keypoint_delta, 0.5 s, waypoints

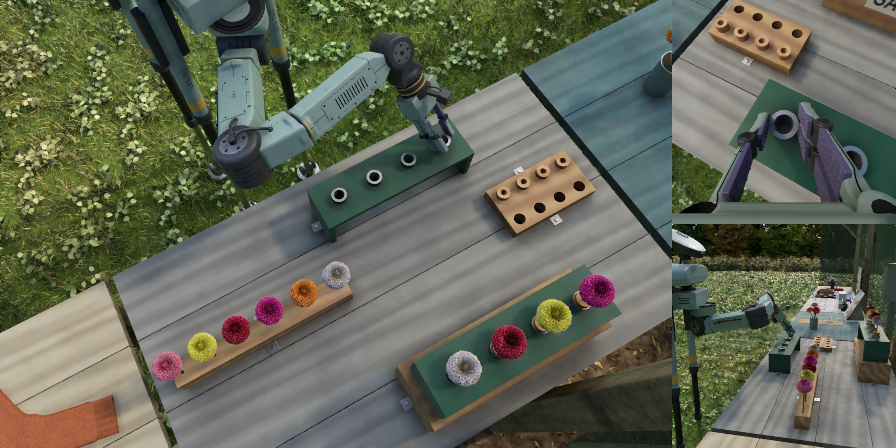R 185 1078 629, 49 81 -33, -56 0 -83, 34. Base. Camera 1212, -5 93 36, 100 5 0

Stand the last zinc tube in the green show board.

R500506501505500508493500492
